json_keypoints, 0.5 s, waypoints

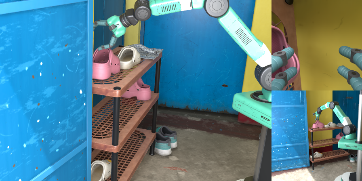R 686 -447 861, 59 -56 -58, 42 -41 81, 71, tips 18 -44 147, 18 44 147, -18 44 147, -18 -42 147. Camera 1331 1120 1231, -45 -83 -34, -88 46 5
{"arm": {"points": [615.0, -380.0, 931.0, 666.7, -428.5, 823.9, 704.9, -465.7, 898.2], "thumb": [18.4, -43.8, 146.7], "index": [18.4, 43.7, 146.9], "middle": [-18.4, 43.7, 146.9], "ring": [-18.4, -42.4, 146.8]}}

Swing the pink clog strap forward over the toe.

{"arm": {"points": [615.6, -380.9, 930.1, 665.9, -429.2, 822.2, 704.6, -467.1, 896.2], "thumb": [18.4, -43.7, 146.8], "index": [18.4, 43.7, 146.5], "middle": [-18.4, 43.7, 146.6], "ring": [-18.4, -45.4, 146.8]}}
